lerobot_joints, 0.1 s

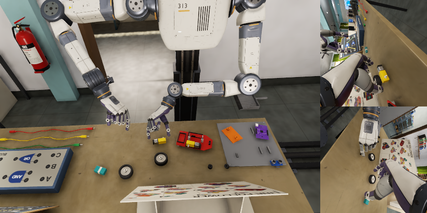R joints 29 91 -69 123 73 -17 -48, 382 -340 129, 36 -17 -92, 30 95 -6, 49, tips 15 3 124, 15 90 126, 6 44 74, -10 40 66, -21 39 60. L joints 29 5 -92 95 -22 -60 9, 372 -169 39, 70 10 -70, -14 99 0, 53, tips 15 -1 125, 15 -93 125, 6 -44 74, -10 -40 66, -21 -39 60. Torso joints 837. Base. Camera 932 -108 771, -72 -5 -70, -1 100 -7
{"right_j1.pos": 28.6, "right_j2.pos": 91.1, "right_j3.pos": -69.2, "right_j4.pos": 123.5, "right_j5.pos": 73.2, "right_j6.pos": -17.0, "right_j7.pos": -47.6, "right_grip.pos": 51, "right_thumb_x.pos": 15.0, "right_thumb_y.pos": 2.8, "right_thumb_z.pos": 124.3, "right_index_x.pos": 15.1, "right_index_y.pos": 90.3, "right_index_z.pos": 125.6, "right_middle_x.pos": 6.1, "right_middle_y.pos": 43.6, "right_middle_z.pos": 74.2, "right_ring_x.pos": -10.1, "right_ring_y.pos": 40.2, "right_ring_z.pos": 66.1, "right_little_x.pos": -21.0, "right_little_y.pos": 38.6, "right_little_z.pos": 59.9, "left_j1.pos": 28.6, "left_j2.pos": 5.3, "left_j3.pos": -92.4, "left_j4.pos": 95.0, "left_j5.pos": -21.9, "left_j6.pos": -59.6, "left_j7.pos": 9.2, "left_grip.pos": 55, "left_thumb_x.pos": 15.2, "left_thumb_y.pos": -0.5, "left_thumb_z.pos": 124.7, "left_index_x.pos": 15.1, "left_index_y.pos": -93.4, "left_index_z.pos": 125.5, "left_middle_x.pos": 6.2, "left_middle_y.pos": -43.6, "left_middle_z.pos": 74.2, "left_ring_x.pos": -10.1, "left_ring_y.pos": -40.2, "left_ring_z.pos": 66.2, "left_little_x.pos": -21.0, "left_little_y.pos": -38.9, "left_little_z.pos": 59.5, "t1.pos": 837.0, "forward.pos": 0.0, "left.pos": 0.0, "turn_left.pos": 0.0}

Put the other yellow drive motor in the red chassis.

{"right_j1.pos": 27.1, "right_j2.pos": 93.8, "right_j3.pos": -72.0, "right_j4.pos": 123.2, "right_j5.pos": 62.6, "right_j6.pos": -9.5, "right_j7.pos": -42.2, "right_grip.pos": 51, "right_thumb_x.pos": 15.1, "right_thumb_y.pos": 2.8, "right_thumb_z.pos": 124.3, "right_index_x.pos": 15.2, "right_index_y.pos": 91.1, "right_index_z.pos": 125.6, "right_middle_x.pos": 6.1, "right_middle_y.pos": 43.7, "right_middle_z.pos": 74.1, "right_ring_x.pos": -10.2, "right_ring_y.pos": 40.2, "right_ring_z.pos": 65.4, "right_little_x.pos": -20.9, "right_little_y.pos": 38.6, "right_little_z.pos": 59.3, "left_j1.pos": 28.7, "left_j2.pos": 5.3, "left_j3.pos": -92.4, "left_j4.pos": 95.0, "left_j5.pos": -21.8, "left_j6.pos": -59.6, "left_j7.pos": 9.2, "left_grip.pos": 55, "left_thumb_x.pos": 15.2, "left_thumb_y.pos": -0.4, "left_thumb_z.pos": 124.7, "left_index_x.pos": 15.5, "left_index_y.pos": -93.3, "left_index_z.pos": 125.5, "left_middle_x.pos": 6.2, "left_middle_y.pos": -43.6, "left_middle_z.pos": 74.3, "left_ring_x.pos": -10.1, "left_ring_y.pos": -40.3, "left_ring_z.pos": 66.3, "left_little_x.pos": -20.6, "left_little_y.pos": -38.9, "left_little_z.pos": 59.6, "t1.pos": 837.0, "forward.pos": 0.0, "left.pos": 0.1, "turn_left.pos": 0.0}
